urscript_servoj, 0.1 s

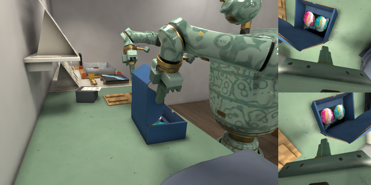R joints 119 41 -102 83 148 -90 70, 576 -173 202, -1 40 -92, 9 91 40, 0. L joints 106 41 -82 85 140 -102 82, 572 169 202, -1 -39 -92, -11 91 -39, 0. Torso joints 242. Base. Camera 783 661 391, -26 -92 -30, -96 27 2
servoj([2.0721, 0.7129, -1.7886, 1.4515, 2.5787, -1.5663, 1.2189]) # right
rq_move(255) # right
servoj([1.8489, 0.7187, -1.4340, 1.4787, 2.4494, -1.7788, 1.4362]) # left
rq_move(255) # left
set_torso([0.242])
set_base([0.000, 0.000, 0.0000])

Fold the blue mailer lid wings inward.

servoj([2.0537, 0.6603, -1.7778, 1.3958, 2.5873, -1.5372, 1.2422]) # right
servoj([1.8405, 0.6605, -1.4297, 1.4193, 2.4400, -1.7467, 1.4526]) # left
set_base([0.000, 0.000, 0.0001])
